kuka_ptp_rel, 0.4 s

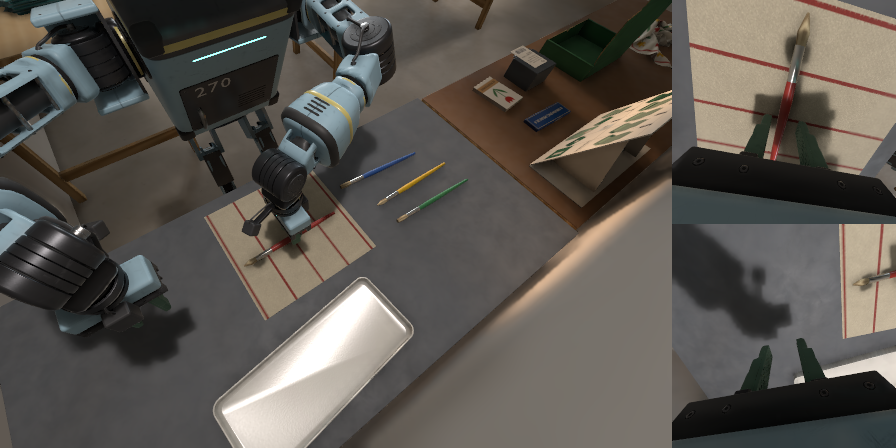R joints 132 53 -97 83 -81 96 -150, 559 -369 147, 0 0 -100, 0 100 0, 35. L joints 125 -5 -106 71 -77 77 -17, 508 -84 33, 1 0 -100, -100 0 -1, 35. Torso joints 408. Base. Camera 814 -209 660, -37 31 -88, 58 81 5

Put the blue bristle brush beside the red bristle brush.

R: PTP_REL {A1 0.28, A2 0.04, A3 0.11, A4 -0.01, A5 0.05, A6 0.21, A7 -0.03}
L: PTP_REL {A1 5.25, A2 12.92, A3 -0.30, A4 15.39, A5 1.54, A6 -0.58, A7 1.10}
L: GRIP(40.4)
SET_torso({t1 -1.7})
